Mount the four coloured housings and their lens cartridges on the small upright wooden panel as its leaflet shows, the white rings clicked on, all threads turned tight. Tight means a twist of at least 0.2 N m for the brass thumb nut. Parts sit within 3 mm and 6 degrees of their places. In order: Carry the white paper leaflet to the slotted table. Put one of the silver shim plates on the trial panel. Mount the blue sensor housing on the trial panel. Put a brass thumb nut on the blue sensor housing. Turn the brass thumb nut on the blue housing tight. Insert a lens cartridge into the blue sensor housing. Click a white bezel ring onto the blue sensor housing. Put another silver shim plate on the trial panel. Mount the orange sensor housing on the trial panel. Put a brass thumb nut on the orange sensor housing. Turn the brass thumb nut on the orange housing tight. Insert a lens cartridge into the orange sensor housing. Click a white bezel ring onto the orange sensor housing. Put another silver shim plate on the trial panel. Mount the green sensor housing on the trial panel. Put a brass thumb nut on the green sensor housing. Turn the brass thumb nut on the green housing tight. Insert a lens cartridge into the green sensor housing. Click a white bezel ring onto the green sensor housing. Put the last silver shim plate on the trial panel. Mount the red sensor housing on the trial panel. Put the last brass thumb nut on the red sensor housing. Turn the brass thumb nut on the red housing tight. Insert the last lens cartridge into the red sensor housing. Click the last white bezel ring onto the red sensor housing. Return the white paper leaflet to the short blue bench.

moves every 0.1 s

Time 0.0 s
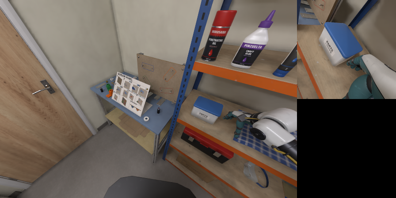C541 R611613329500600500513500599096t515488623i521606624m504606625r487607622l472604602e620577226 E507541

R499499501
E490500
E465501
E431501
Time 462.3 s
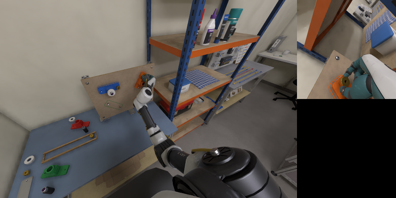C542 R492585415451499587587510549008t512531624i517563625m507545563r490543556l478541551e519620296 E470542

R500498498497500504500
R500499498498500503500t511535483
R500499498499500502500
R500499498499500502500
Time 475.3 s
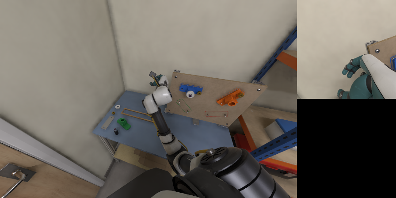C542 R507581390451549572572475565035t515521624i524572626m506572625r490540566l479539560e533624290 E470542

R497527507491496483500
R497529508490496483500
R497530509490496484500
R497532509489496485500
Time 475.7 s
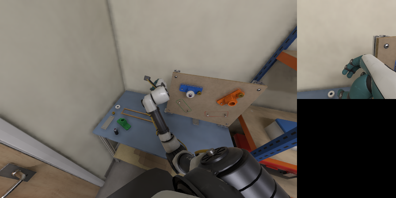C542 R506594393460568562561470573035t515521624i524572626m506572625r490540566l479539560e533624291 E470542

R497533509488496485500
R496534509488496486500
R496534510488496486500
R496536510487495487500
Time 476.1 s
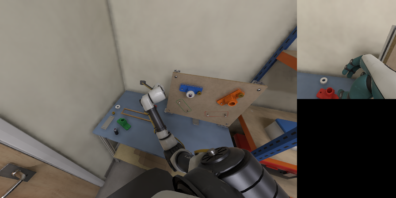C542 R506609397472584547551472581035t515521624i524572626m506572625r490540566l479539560e530623293 E470542

R497535510487495487500
R497535509486495488500
R497536509486495488500
R496535509485495489500
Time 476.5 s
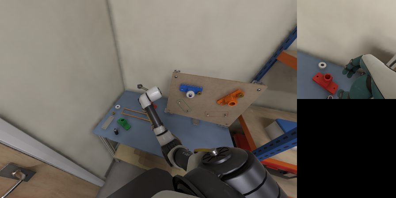C542 R505624400484595528541481589035t515521624i524572626m506572625r490540566l479539560e527621297 E470542

R497535509485495489500
R497533509485495490500
R497533508485495490500
R497532506487496492500
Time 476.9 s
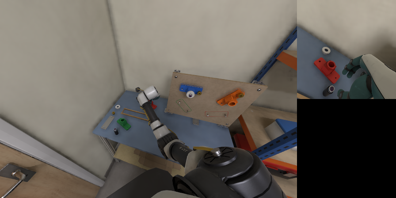C542 R505638403496600507533495594035t515521624i524572626m506572625r490540566l479539560e522616303 E470542

R497530504490498494500
R498520501495499497500
hold
hold
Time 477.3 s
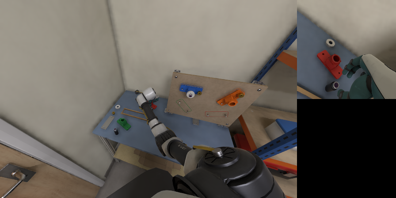C542 R504645404500600500532500595035t515521624i524572626m506572625r490540566l479539560e520614305 E470542

hold
hold
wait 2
R500511500
R501523500
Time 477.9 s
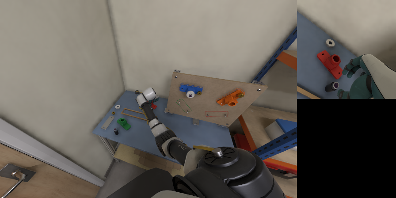C542 R504646404500600500532500595035t515521624i524572626m506572625r490540566l479539560e520614305 E470542

R501529499499500499500
R500524499
R499517499500500500500
R499512498
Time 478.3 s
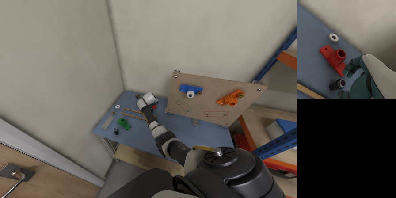C542 R505657404500600499532501595035t515521624i524572626m506572625r490540566l479539560e520615304 E470542

R500505498
R500501498
hold
hold
Rt500505500i500494500m500495500
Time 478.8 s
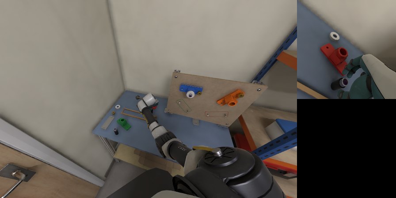C542 R505659404500600500532500595035t515521624i524572626m506572625r490540566l479539560e520615304 E470542

hold
Ri500494500m500495500
Rt500504500i500494500m500495500
Ri500494500m500495500
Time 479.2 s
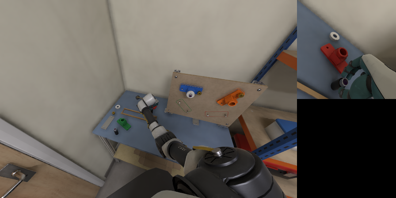C542 R505659404500600500532500595022t515527624i524563626m506565626r490540566l479539560e520615304 E470542

Rt500503500i500494500m500495500
Rt500504500i500494500m500495500
Rt500504500i500494500m500495500
Rt500499500i500497499m500494499
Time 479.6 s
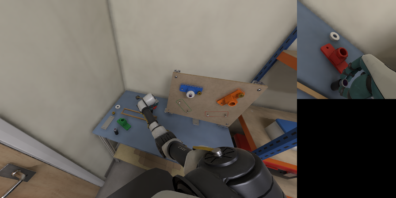C542 R505659404500600500532500595014t515529625i524558626m506559626r490540566l479539560e520615304 E470542

Rt500504499i499496499m500498499
Rt501513496i499494497m500496497r500500498l500500498
Rt502520494i498492497m500494497r500500497
Rm500493497l501500497
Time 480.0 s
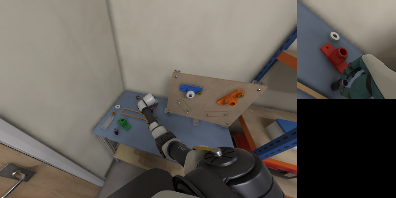C542 R505659404500600500532500595011t515531624i524556625m506559625r490540564l479539558e520615303 E470542

Ri498491497m500492497r500500497
Rr500500497l501501497
Rm499491496
Rt502518494r500500497l500500498
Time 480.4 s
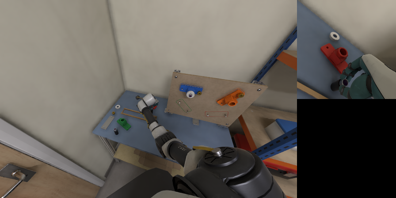C542 R505659404500600500532500595011t515531624i524556626m506559625r490540560l479540555e520615303 E470542

R500496499l500500498
R500484499t502519494i498490496r500501497l500500498
R500472499501500500500l500501498
R500465497506501500500
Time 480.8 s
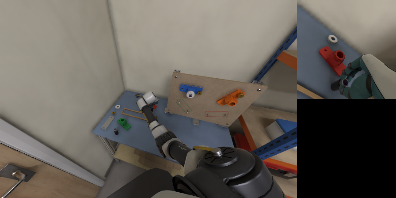C542 R505652404500600501532499595010t515532624i525556625m506559625r491541557l479541552e520615304 E470542

R502466493511502500500r499501499l500501499
R505468486515502501500
R509468481518503501500
R513469474519503501500r500501499l500501499
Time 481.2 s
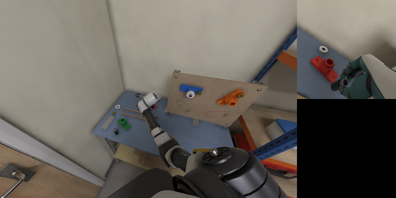C542 R507640400500598522535480591010t515532624i525556625m506559625r490542557l478541552e524621296 E470542

R516468470519503501500
R519468465519503501500
R521468462519503501500
R523470460519503501500
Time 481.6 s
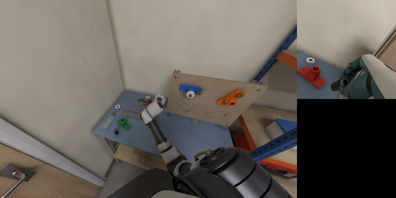C542 R515628388500589546539458582010t515532624i525556625m506559625r490542556l478542551e533628280 E470542

R525471459519503501500
R526472457519503500500
R527473457518503500500
R527474458518503500500
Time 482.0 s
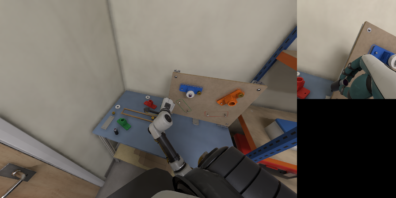C542 R526617372501575566543440567010t515532624i525556625m506559625r490543556l478542551e546630262 E470542

R528475459518503501500
R527477461519503501500
R527478463519503501500
R526480466519503500500
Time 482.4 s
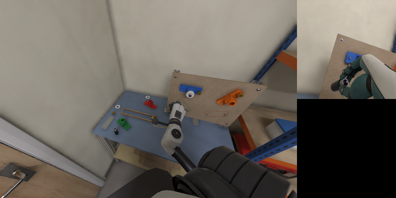C542 R537607358503556583546426548010t515532624i525556625m506559625r490543556l478542551e569623248 E470542

R525481469519503500500
R523483474519503501500
R522485479519503501500
R520487485520504500500
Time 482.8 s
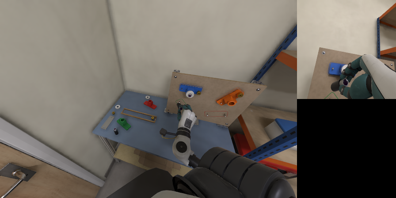C542 R546600348506533594548417527010t515532624i525556625m506559625r490543556l478542551e590608245 E470542

R517490491519504500500
R510493496513503500500
hold
hold
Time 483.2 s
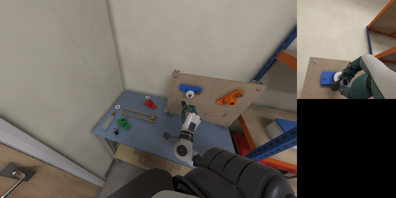C542 R550597346508519598549414513010t515532624i525556625m506559625r490543556l478542551e595603248 E470542

hold
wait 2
R498500502
R498501503
hold
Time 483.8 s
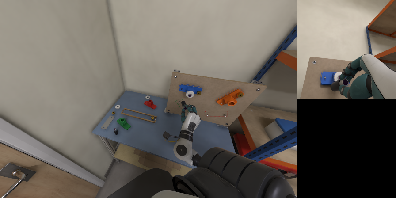C542 R550598347509519598549414513010t515532624i525556625m506559625r490543556l478542551e595604248 E470542

hold
hold
hold
Ri497490496m500490495 B497497497
B492492491
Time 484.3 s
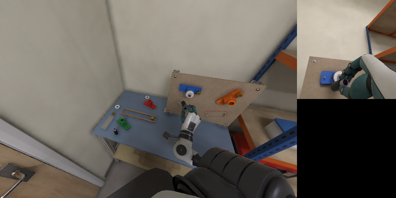C542 R550598347509519598549414513010t515532624i524556625m506558625r490543556l478542551e595604248 E470542

R500499500 B486486484
R502499499 B482480478
B477476473
B474474470
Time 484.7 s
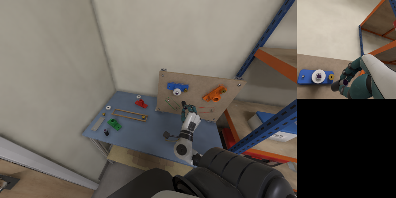C542 R550598347509520598549414513011t515532624i524556625m506558625r490543556l478542551e593603250 E470542

B473473469
B473472468
B474473470
B477477473
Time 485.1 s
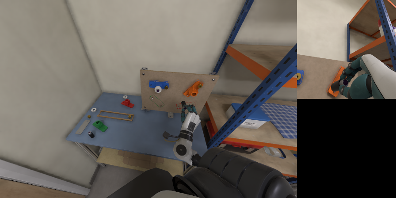C542 R550598347509519598549414513011t515532624i524556625m506558625r490543556l478542551e592604250 E470542

B481480478
B486485483
B492491490
hold
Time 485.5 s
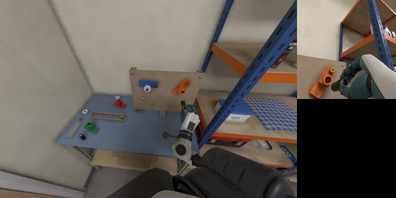C542 R549598347509519598549414513011t515532624i524556625m506558625r490543556l478542551e592604248 E470542

hold
hold
hold
hold
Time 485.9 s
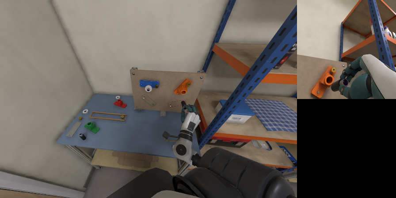C542 R550598347509519598549414513011t515532624i524556625m506558625r490543556l478542551e595604248 E470542

hold
hold
hold
hold
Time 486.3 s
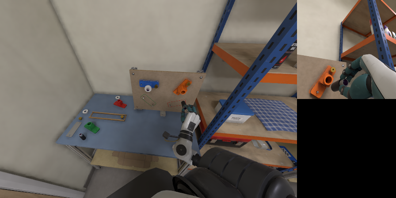C542 R550598347509519598549414513011t515532624i524556625m506558625r490543556l478542551e594604248 E470542

R501497503508501500500
R505495507514502500500
R506494517516502500500
R503495525512502500500
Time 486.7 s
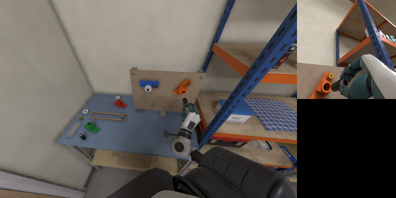C542 R552596351511503599549413498011t515532624i524556625m506558625r490543556l478542551e594605253 E470542

R500496520
hold
hold
hold
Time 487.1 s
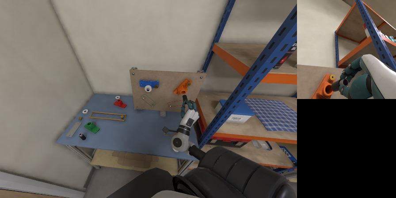C542 R552595354512500599549413494011t515532624i524556625m506558625r490543556l478542551e592607257 E470542

hold
hold
hold
R500500510501499500500
R501500519
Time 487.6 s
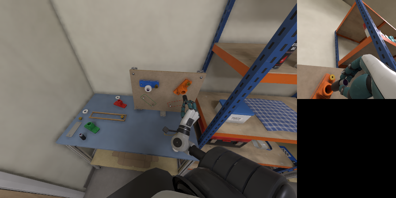C542 R552596355511500599549413494011t515532624i524556625m506558625r490543556l478542551e592607257 E470542

R502500526501498500500
R501500525501498500500
R500500516
R499499506
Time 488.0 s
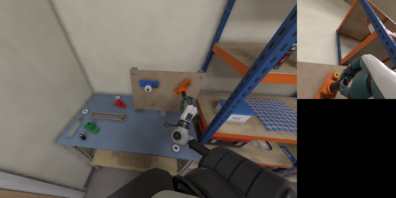C542 R553596364509498600550413494010t515532624i524556625m506558625r490543556l478542551e591607263 E470542

hold
hold
hold
hold
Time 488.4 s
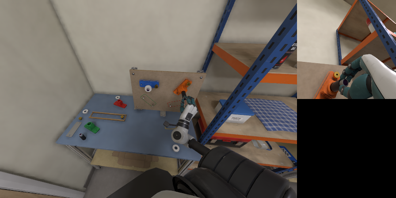C542 R554596364509498600550413494010t515532624i524556625m506558625r490543556l478542551e591607264 E470542

R499499501
R499499503
R499499505
R499498506
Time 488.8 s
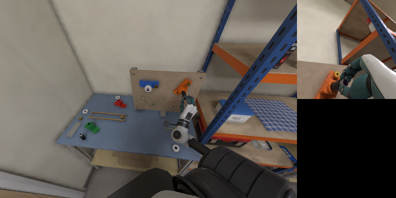C542 R554596365509498600550413494010t515532624i524556625m506558625r490543556l478542551e591607264 E470542

R499498506
R499498506
R499499506
R499499506
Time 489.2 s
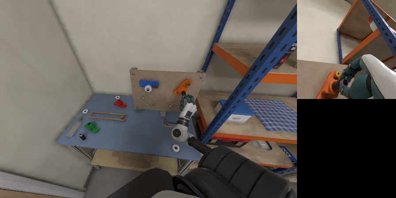C542 R554596368509498600549413494010t515532624i524556625m506558625r490543556l478542551e591607266 E470542

R499499507
R499498507
R499498506
R499499506
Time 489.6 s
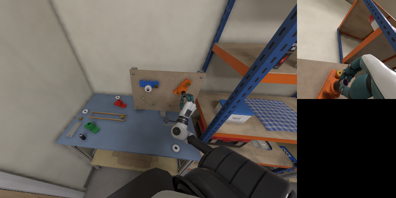C542 R554596370509498600550413494010t515532624i524556625m506558625r490543556l478542551e590608267 E470542

R499499506
R499499507
R499498506
R500499506
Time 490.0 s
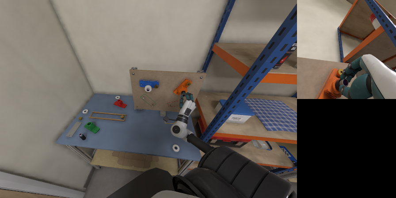C542 R554596373509498600550413494010t515532624i524556625m506558625r490543556l478542551e589608269 E470542

R500499506
R500499506
R499498506
R499498507
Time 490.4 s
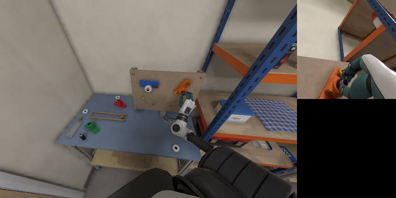C542 R555596375509498600550413494011t515532624i524556625m506558625r490543556l478542551e589609270 E470542

R499498507
R499499506
R499499506
R499498506
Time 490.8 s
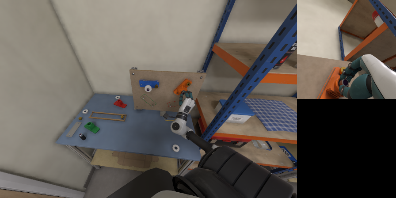C542 R555596377509498600550413494010t515531624i524556625m506558625r490543556l478542551e588609272 E470542

R499499500
hold
R499499500t502520493i498491497m500492496
hold
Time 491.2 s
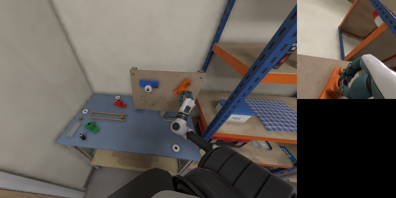C542 R555596377509499600550413494011t515531624i524556625m506558625r490543556l478542551e588609272 E470542

hold
hold
Rt502517494
Rt501508498i499496499m500496499
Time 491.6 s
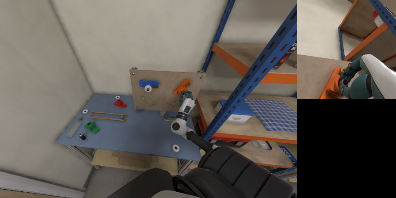C542 R555596377509498600550413494011t515531624i524556626m506559625r490543556l478542551e588609272 E470542

Rt500499500i500501500m500501500
Rt500498500i500503500m500503500
Rt500496500i500505500m500505500
Rt500488500i500515500m500513500r500498502l500499501
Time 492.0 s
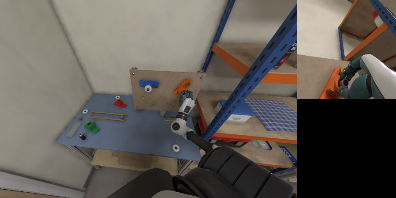C542 R555596377509498600550413494019t515527624i524560626m506563625r490542556l478542551e588609272 E470542

Rt500487500i500518499m500513500r500498506l501498505
Rt500494500i499515499m500509500l500498504
Ri500505500l501498504
Rr500500502l501498503
Ri500498500r500500502l501499503
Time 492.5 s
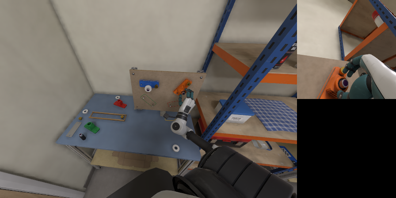C542 R555596377509498600550413494041t515519624i524576625m506574625r490540562l479539556e588609272 E470542

R498499497r500500502
R498499493r500500502
R497499485r500500502l500500501
R496498478r500500502
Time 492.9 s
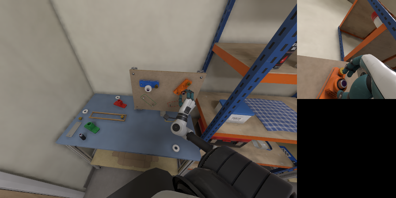C542 R555596376509498600550413494040t515519624i524574625m506574625r490540564l479539558e589609270 E470542

R495499472l500500501
R495499470
R496499477
hold
